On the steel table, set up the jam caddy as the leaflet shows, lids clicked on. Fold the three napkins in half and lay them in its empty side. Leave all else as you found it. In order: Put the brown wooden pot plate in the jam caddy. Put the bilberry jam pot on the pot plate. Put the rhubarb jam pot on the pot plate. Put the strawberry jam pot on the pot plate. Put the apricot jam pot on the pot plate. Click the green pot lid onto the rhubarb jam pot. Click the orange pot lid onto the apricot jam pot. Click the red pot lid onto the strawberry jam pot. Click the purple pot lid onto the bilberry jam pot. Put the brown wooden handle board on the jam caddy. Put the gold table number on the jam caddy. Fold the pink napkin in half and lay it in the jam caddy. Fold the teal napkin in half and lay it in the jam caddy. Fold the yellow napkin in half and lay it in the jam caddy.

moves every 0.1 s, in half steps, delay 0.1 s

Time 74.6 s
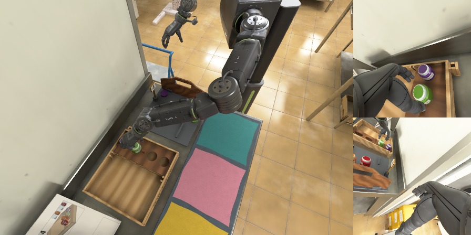C558 R490658466500600500410500457081t513490603i518589604m503590605r489590602l476588586e509556524 L445688334502600501595498532058t513496605i520425605m505425605r491466555l482468550e536615341

L543486560500538500500
L548496566500542500500t500501500
L549498568502542501500
L549500568502542501500
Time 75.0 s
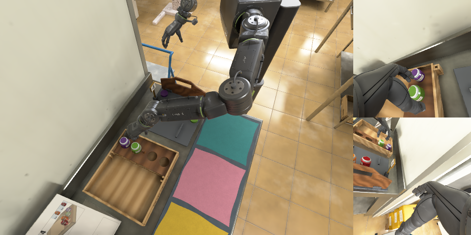C558 R490658466500600500410500457081t513490603i518589604m503590605r489590602l476588586e509556524 L452684344502600499600498509058t513496605i520425605m505425605r491466555l482468550e545613337

L551500569502542501500
L551502569502542501500
L548500570502544501500
L548500570500542500500
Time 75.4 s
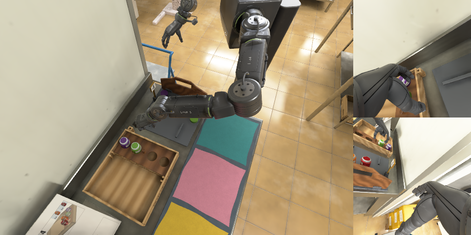C558 R490658466500600500410500457081t513490603i518589604m503590605r489590602l476588586e509556524 L460684355501600500599499485059t513496605i520425605m505425605r491466555l482468550e551613336

L548500570500542500500
L548500570502542501500
L548500570502544499500
L549500568502542499500
